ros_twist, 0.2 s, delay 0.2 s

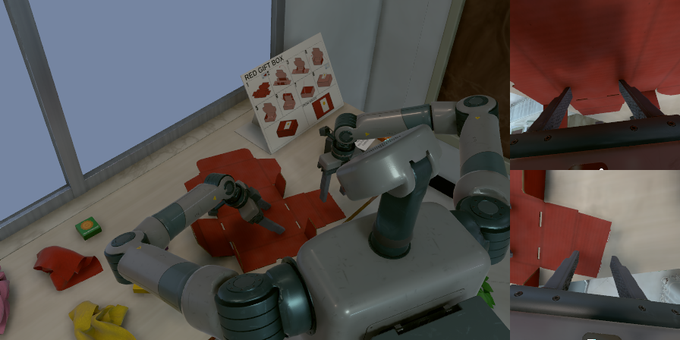R 603 -250 53, 0 5 -100, 8 -100 -5, 64. L 609 -46 19, 0 -64 -77, 100 0 0, 95. Base. Camera -373 413 1233, 68 -28 -68, -38 -93 0

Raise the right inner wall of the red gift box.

right_twist: {linear: {x: 0.003, y: 0.019, z: -0.040}, angular: {x: 0.00, y: 0.00, z: 0.00}}
right_gripper: {position: 0.064}
left_twist: {linear: {x: 0.000, y: 0.000, z: 0.000}, angular: {x: 0.00, y: 0.00, z: 0.00}}
left_gripper: {position: 0.096}
cmd_vel: {linear: {x: 0.000, y: 0.000}, angular: {z: 0.00}}
